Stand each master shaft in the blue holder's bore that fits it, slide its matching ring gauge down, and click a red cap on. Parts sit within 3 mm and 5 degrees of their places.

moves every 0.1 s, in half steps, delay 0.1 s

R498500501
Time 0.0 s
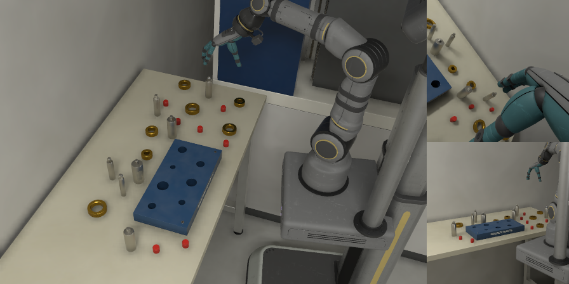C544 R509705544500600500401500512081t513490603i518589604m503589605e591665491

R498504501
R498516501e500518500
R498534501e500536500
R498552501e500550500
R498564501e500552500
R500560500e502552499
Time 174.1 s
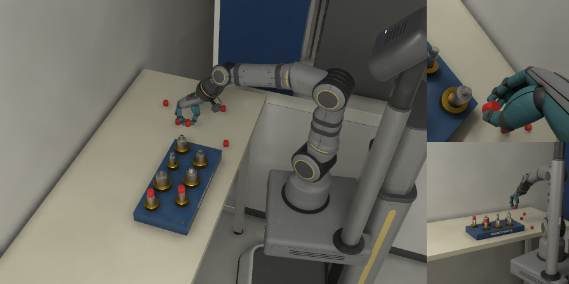C544 R483750527500600501401500516010t513528604i520551605m505551605e577687490

R454486380498480501500e493500488
R453490378500480500500
R454496380499480498500
R457500386499480498500
R461504395498482501500
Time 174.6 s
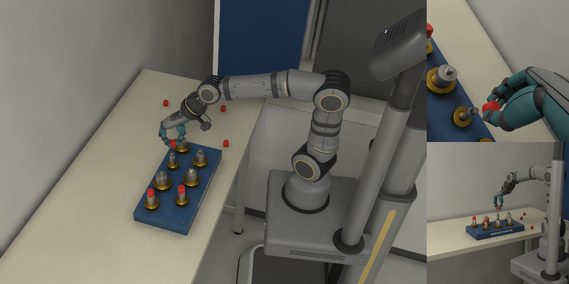C544 R473748501501600501400501501010t513528604i520551605m505551605e576687489

R466512412498484501500
R473520429498488501500
R481524452498492501500
R490524472
R495516489
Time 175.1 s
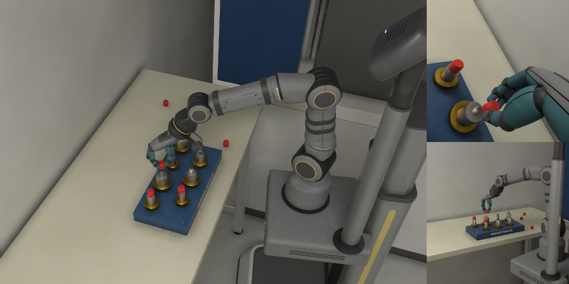C544 R467751484501600500400501491010t513528604i520551605m505551605e570687492

hold
R498502501500498500500
hold
hold
hold
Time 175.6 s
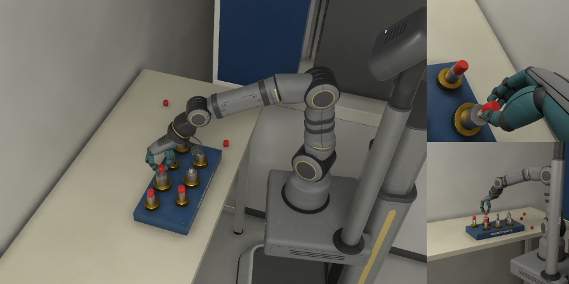C544 R467753483500600500400500490010t513528604i520551605m505551605e568688492

hold
R501502502
R502504504
R502506504
R502508504
R499510503
R499512503
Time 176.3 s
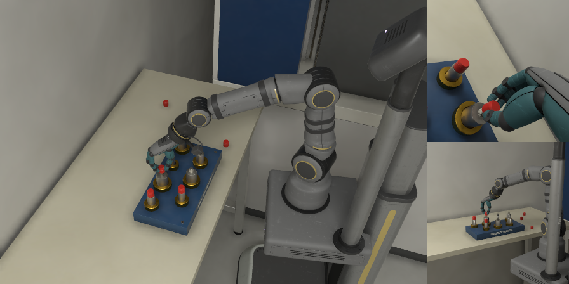C544 R467754483500600500400500490010t513528604i520551605m505551605e569688492

R498512501
R500512500
R500512500
R500512500
R499512503
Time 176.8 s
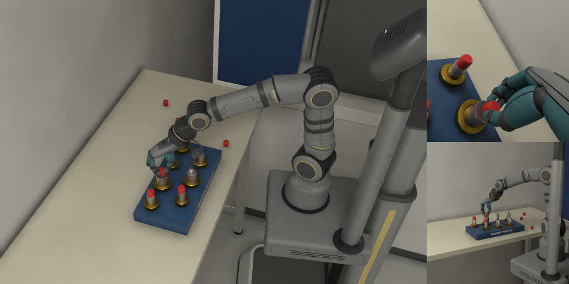C544 R467756483500600500400500490010t513528604i520551605m505551605e568688493

R499512503
R501514502
R501516502
hold
hold
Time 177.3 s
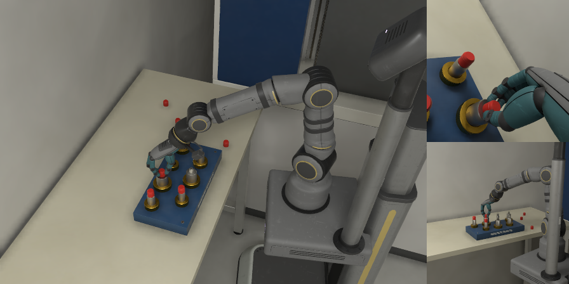C544 R467758483500600500400500490010t513528604i520550605m505551604e567688493

R498500501
hold
R498500501500500500500
hold
hold
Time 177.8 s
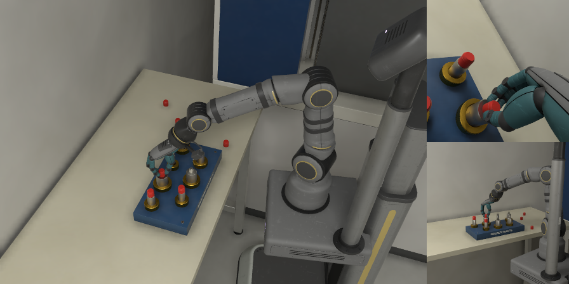C544 R467758483500600500400500490010t513528604i520550605m505551604e567688493

hold
R501502502t501512496i499495498m500495498
R501500502t500501500i500499500m500499500
R501494502t500499500i500501500m500501500
R499486503t500498500i500501500m500502500
R500468509t500498500i500502500m500502500
R500454520500502500500t500498500i500502500m500502500
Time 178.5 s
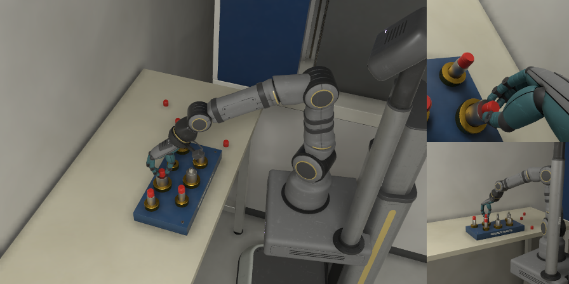C544 R467757483500600500400500490015t513526605i520552605m505553605e568688492

R503448551500508500500t500492500i500508500m500507500
R506456583500516500500t500493500
R509474610500524500500
R510494622500526500500
R510510627500528500500
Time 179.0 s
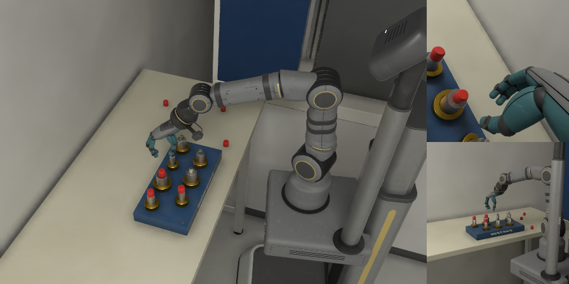C544 R468748495499600500400499498029t512518605i520560605m505560605e571687491

R510518627500526500500m500501500
R511526624500528500500
R511530624500526500500
R510534622500528500500
R508534623500526500500
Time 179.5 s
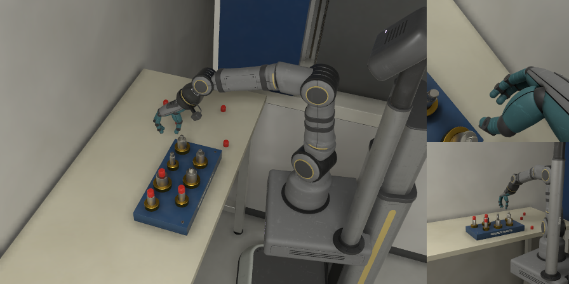C544 R470752523499600500402499518031t512518604i520561605m505561605e569688496

R509538620502526499500
R508540619502526499500
R510542612502526499500
R507542602500524500500
R507544582500520500500
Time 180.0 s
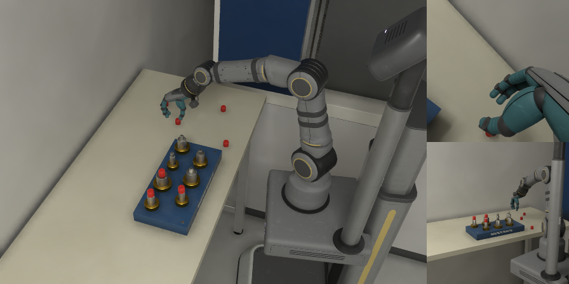C544 R472760549500600500407500538031t512518604i520561605m505561605e562690505

R506542563500516500500
R503536542501512502500
R501530523
R500520511
hold
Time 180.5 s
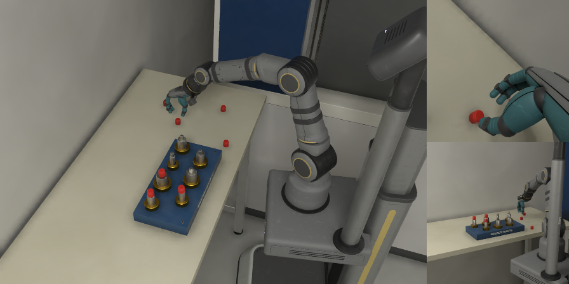C544 R473769562499600500412500548031t512518604i520561605m505561605e557692511

hold
hold
R499516498
R499532498501500497500
R499544498
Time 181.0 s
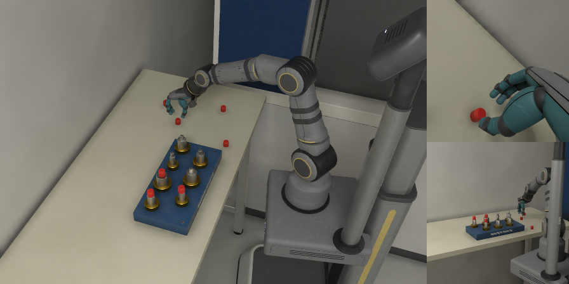C544 R473771562499600500412499548031t512518604i520561605m505561605e557693512

R500542500
R500528500
R500514500
hold
hold
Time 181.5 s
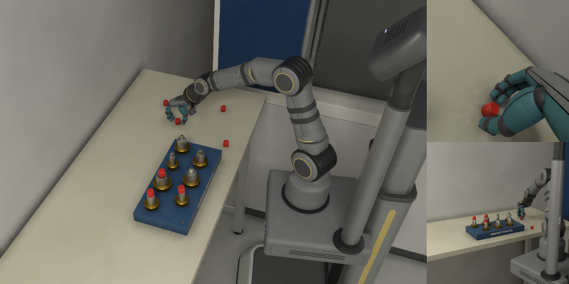C544 R473778562500600500412500548031t512518604i520561605m505561605e555694514

hold
Rt500505500i500495500m500496500
hold
Rt500505500i500495500m500496500
Rt500504500i500495500m500496500
Rt500504500i500495500m500496500
Rt500504500i500495500m500496500
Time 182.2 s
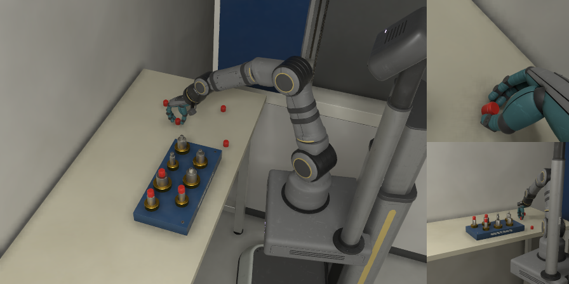C544 R473778562500600500412500548020t513523604i520555605m505557605e555694514

Rt500504500i500495500m500496500
Rt500502500i500494500m500496500
Rt500503499i499498499m500499500
Rt501512496i499495498m500496498
Rt502520492i498493496m500493496
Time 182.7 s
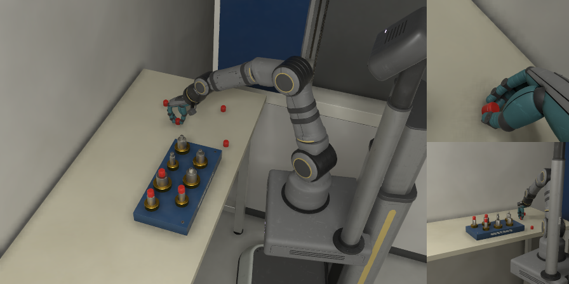C544 R473778562500600500412500548013t513525605i521549606m505552605e555694514

Rt502522492i498491497m500491496
Ri498490496m500490495
Rt502519493
R499488498
R500466496
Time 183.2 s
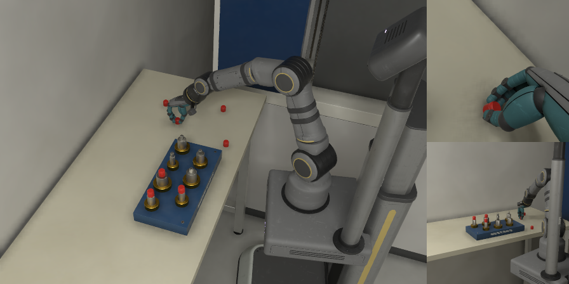C544 R473778562500600500412500548010t513528604i520549605m506553605e555694514

R503436486499494503500
R505408472498486501500
R511398449500478500500
R514402426500472500500
R517418405500470500500
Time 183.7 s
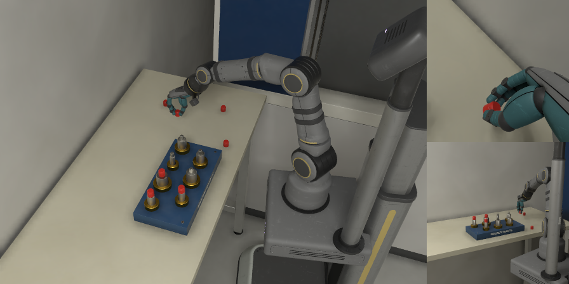C544 R474764558500600500409500542010t513528604i520549605m506553605e560691508

R520436391499470498500
R522452381499470498500
R523464374499470498500i498492497
R523474372499470498500
R524484371497470499500e548502435
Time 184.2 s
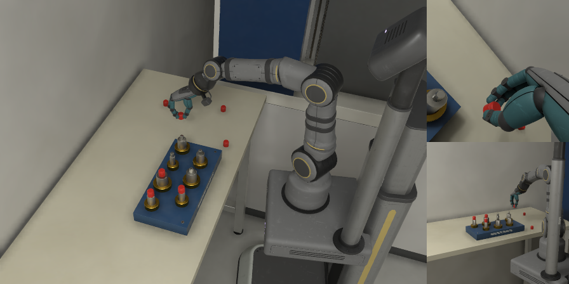C544 R479750534500600501402499521010t513528604i520549605m506553605e572687494

R524490370497470499500e546506441
R524494370497472499500
R523498372500472500500
R522504381499472498500
R520510395499474498500
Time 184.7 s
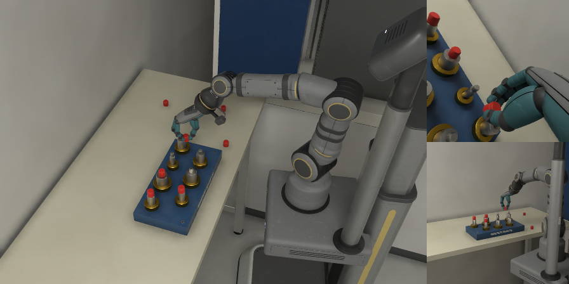C544 R484747506499600501400499499010t513528604i520549605m506553605e582689481

R514516413497478499500
R511520436498484501500
R507524460
R505520481
R501512493
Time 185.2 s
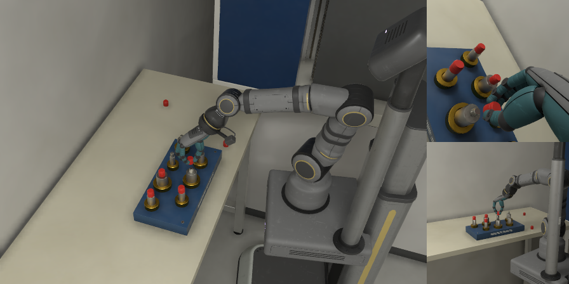C544 R488751488499600500401499484010t513528604i520549605m506553605e588690478

hold
hold
hold
R498502501
R498506501
R499510503
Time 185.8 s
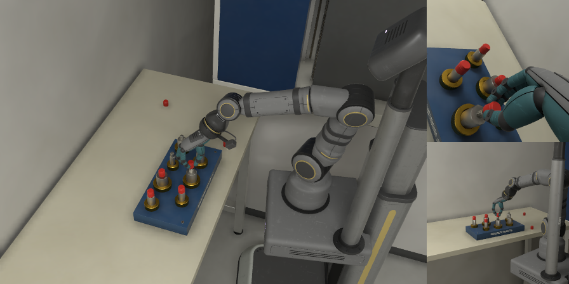C544 R488752487499600500401499484010t513528604i520549605m506553605e589690478

R499510503
R499510503
R498512501
R500512500
R500512500
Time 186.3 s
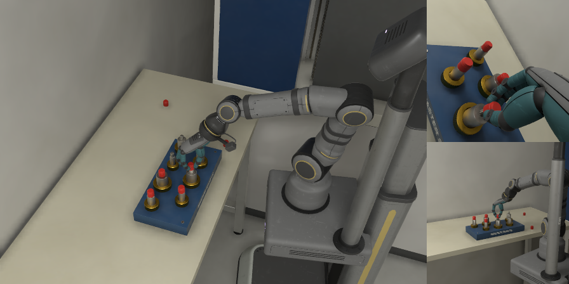C544 R488755487499600500401499484010t513528604i520549605m506553605e588690479

R499512503
R499512503
R499512503
R498512501
R498512501
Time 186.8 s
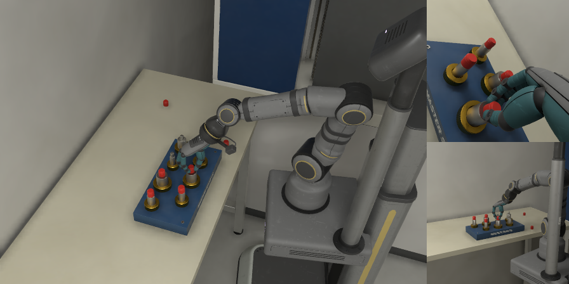C544 R488757487499600500401499484010t513528604i520549605m506553604e588690480

R498514501t501519493i499493498m499489496
R499514503
hold
R496500502500500500500
R496500502
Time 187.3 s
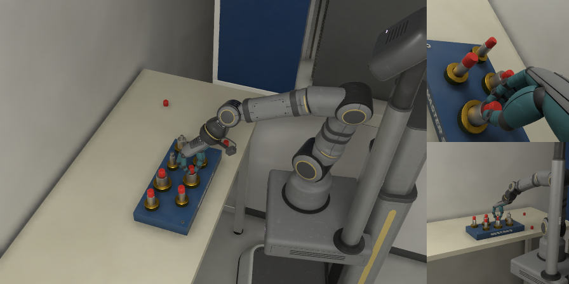C544 R488758487499600500401499484009t514528604i521548605m506552604e587689480

hold
R499504503499500498500
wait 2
R498502501t500518493i499495498m499491496
R498500501t500508497i499498499m499496498
R498494501t500499500i500501500m501500500
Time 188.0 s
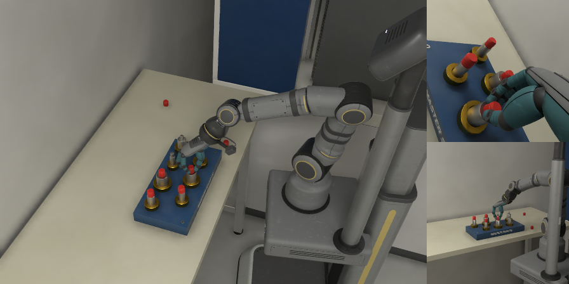C544 R488758487499600500401499484010t514528604i521548605m506552605e587690480

R499486503t500499500m501501500
R503468507t500499500i500502500m501502500
R507452516t500499500i500502500m500502500
R521448543t500497500i500504500m500504500
R537458574501498497500t500492500i500510500m499507500
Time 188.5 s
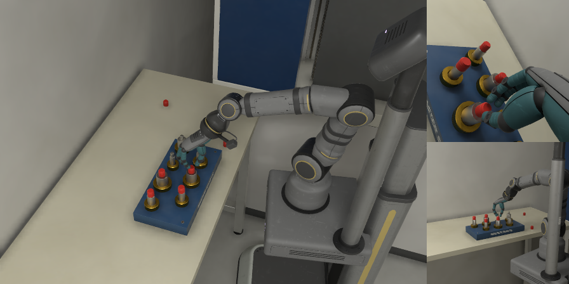C544 R489752488499600500401499484015t514525604i521551605m506555605e589690479

R549482597t499493500m499505500
R555506607
R557528610m500501500
R556540609t500499500
R554548608500498500500e483492516
